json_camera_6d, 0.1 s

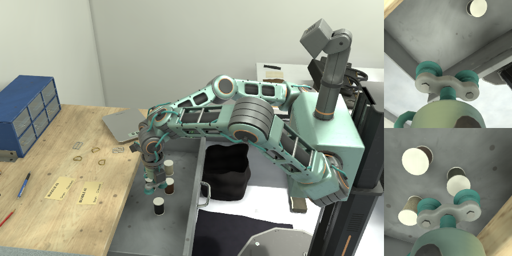R -151 155 1422, 0 83 56, -83 31 -46, 40. L -116 192 1159, 1 82 57, 84 -32 44, 40. Camera 1045, 0 -82 -57
{"right": {"position": [-0.151, 0.155, 1.422], "rotation": [0.551, 0.473, -0.688, -0.835, 0.308, -0.457], "gripper": 0.040}, "left": {"position": [-0.116, 0.192, 1.159], "rotation": [-0.543, -0.473, 0.694, 0.840, -0.316, 0.442], "gripper": 0.040}}

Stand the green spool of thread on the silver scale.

{"right": {"position": [-0.149, 0.170, 1.437], "rotation": [0.551, 0.472, -0.688, -0.834, 0.308, -0.457], "gripper": 0.000}, "left": {"position": [-0.116, 0.192, 1.159], "rotation": [-0.543, -0.473, 0.694, 0.840, -0.316, 0.442], "gripper": 0.040}}
